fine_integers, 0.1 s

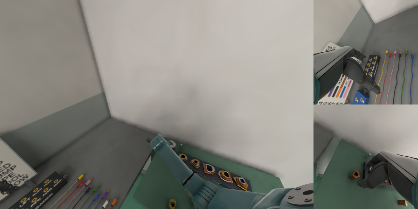R 470 -295 66, 0 -1 -100, 27 -96 1, 24, tips 15 19 124, 15 75 126, 7 43 74. L 408 341 257, 0 0 -100, -100 0 0, 96, tips 15 12 123, 21 -106 124, 4 -106 125. Base. Head -25 30. Camera 108 -38 690, 79 -37 -50, -42 -91 0
47004,-29487,6601,31056,4301,-11,2449,1489,1941,12426,1506,7466,12573,656,4314,7436,40848,34112,25697,-22210,22218,0,9600,1521,1200,12310,2116,-10567,12423,410,-10621,12529,0,0,0,-4349,5228

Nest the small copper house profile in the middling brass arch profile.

47606,-29381,5551,31066,4244,-12,1719,1489,2441,12426,1506,6866,12573,655,4319,7452,40851,34119,25695,-22208,22222,1,9600,1521,1200,12309,2116,-10567,12423,410,-10621,12529,-6,8,-1,-4327,5246
